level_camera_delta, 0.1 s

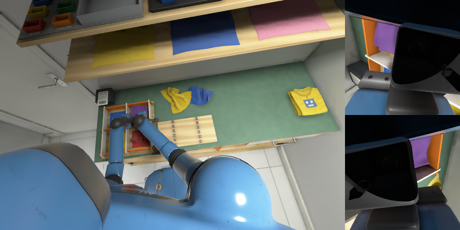R -307 1006 409, -15 87 46, -9 -48 87, 6. L -392 1006 400, 5 88 48, 9 47 -88, 6. Base. Camera 1044, -10 92 38, 99 11 0

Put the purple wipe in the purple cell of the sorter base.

R501502495499500500497 L500502495500500500496 B500500500
